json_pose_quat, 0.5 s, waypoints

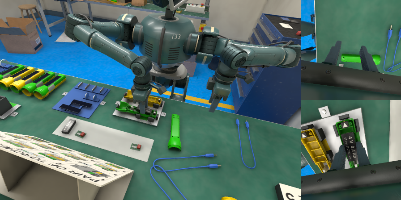R 407 2 57, 0 7 -100, 100 -1 -1, 25. L 369 271 134, 0 0 -100, 100 1 0, 44. Base. Camera 894 137 571, -72 -16 -67, -27 96 6
{"right": {"position": [0.407, 0.002, 0.057], "rotation": [0.028, -0.710, -0.703, -0.025], "gripper": 0.025}, "left": {"position": [0.369, 0.271, 0.134], "rotation": [0.002, 0.704, 0.710, 0.001], "gripper": 0.044}, "base": [0.000, 0.000, 0.000]}

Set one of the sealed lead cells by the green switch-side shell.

{"right": {"position": [0.409, 0.001, 0.056], "rotation": [0.030, -0.710, -0.703, -0.023], "gripper": 0.020}, "left": {"position": [0.369, 0.272, 0.134]}}
